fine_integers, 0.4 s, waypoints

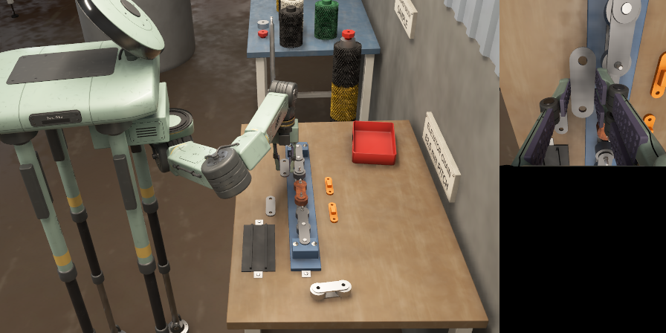R 554 -1 83, 1 0 -100, 99 -15 1, 28. Base. Camera 336 -1332 1069, 7 80 -59, 99 -12 -5
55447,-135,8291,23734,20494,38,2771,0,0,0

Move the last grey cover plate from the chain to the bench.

51217,1569,2891,23794,20540,-21,0,13,-71,-2
